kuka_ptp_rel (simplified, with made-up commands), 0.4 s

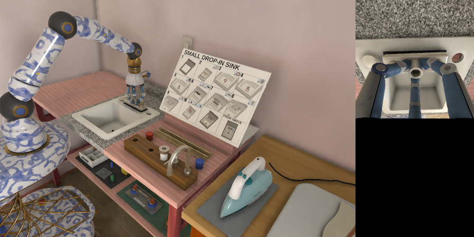R joints 8 32 0 88 -1 61 114, 559 -73 772, -2 -1 -100, -53 -85 2, 19, tips 0 -16 145, 16 9 146, -15 10 146. Torso joints 329. Base. Camera -181 -942 1340, 68 53 -51, 65 -76 6

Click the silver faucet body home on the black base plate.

PTP_REL {A1 -0.11, A2 1.34, A3 -0.11, A4 0.51, A5 0.06, A6 -1.74, A7 0.01}
GRIP(4.2)
